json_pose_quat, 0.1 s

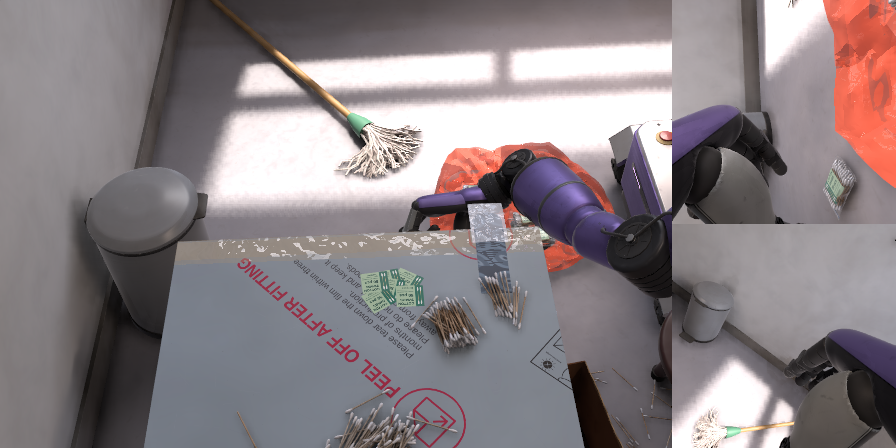R 759 -380 845, 0 0 -100, 100 0 0, 168, tips 26 -19 216, 37 182 218, 7 183 219, -22 184 213, -49 181 180. L 875 106 104, 40 62 -67, -84 54 -1, 54, tips 26 -27 218, 26 -137 220, 10 -76 130, -17 -70 116, -37 -68 104. Camera 966 1268 1665, 6 -64 -77, -100 0 -7
{"right": {"position": [0.759, -0.380, 0.845], "rotation": [0.000, -0.707, -0.707, 0.001], "gripper": 0.168, "thumb": [0.026, -0.019, 0.216], "index": [0.037, 0.182, 0.218], "middle": [0.007, 0.183, 0.219], "ring": [-0.022, 0.184, 0.213], "little": [-0.049, 0.181, 0.180]}, "left": {"position": [0.875, 0.106, 0.104], "rotation": [0.358, -0.440, 0.800, 0.192], "gripper": 0.054, "thumb": [0.026, -0.027, 0.218], "index": [0.026, -0.137, 0.220], "middle": [0.010, -0.076, 0.130], "ring": [-0.017, -0.070, 0.116], "little": [-0.037, -0.068, 0.104]}}

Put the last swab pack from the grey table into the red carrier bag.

{"right": {"position": [0.759, -0.380, 0.846], "rotation": [0.000, -0.707, -0.707, 0.000], "thumb": [0.026, -0.018, 0.216]}, "left": {"position": [0.875, 0.107, 0.079], "rotation": [0.357, -0.444, 0.798, 0.195], "gripper": 0.053, "index": [0.027, -0.137, 0.220], "ring": [-0.018, -0.070, 0.115]}}
